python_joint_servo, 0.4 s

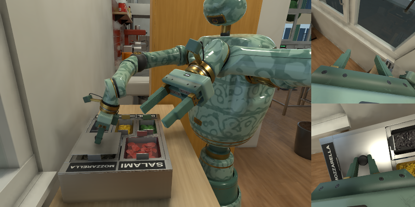R joints 92 1 -100 62 98 -91 112, 597 -8 164, 32 -11 -94, -33 -94 0, 27. L joints 120 72 -106 135 68 -90 109, 509 320 383, 85 17 -50, 20 -98 1, 72. Torso joints 362. Base. Camera 664 660 541, -38 -86 -34, -92 40 2
right.servo_j([1.605, 0.022, -1.753, 1.086, 1.716, -1.585, 1.949])
right.gripper.move(0.027)
left.servo_j([2.090, 1.249, -1.847, 2.362, 1.187, -1.578, 1.909])
left.gripper.move(0.072)
torso.move(0.362)
base.move(0.000, 0.000, 0.000)

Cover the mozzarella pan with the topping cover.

right.servo_j([1.564, 0.009, -1.763, 1.057, 1.674, -1.550, 1.935])
right.gripper.move(0.000)
left.servo_j([2.090, 1.249, -1.847, 2.363, 1.186, -1.578, 1.909])
